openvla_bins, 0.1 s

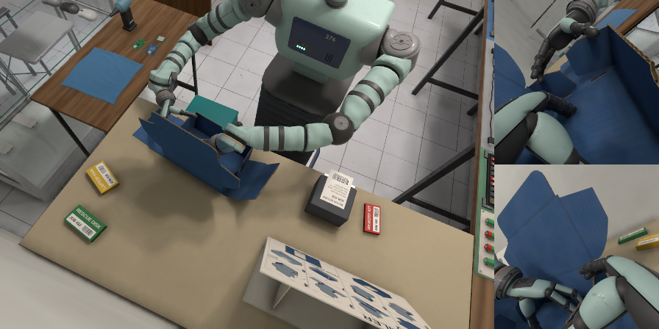R -203 -119 983, 81 59 -1, -52 70 -49, 81, tips 16 -17 100, 18 95 101, 4 96 102. L -145 -31 1013, -10 42 90, 98 21 2, 81, tips 13 7 103, 18 -89 104, 3 -91 105. Base. Camera 905, 9 -46 -88

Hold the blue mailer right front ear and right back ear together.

128 128 128 128 128 128 255 128 128 128 128 128 128 128 128 128 128 128 128 128 128 128 255 129 128 128 128 128 128 128 128 128 128 128 128
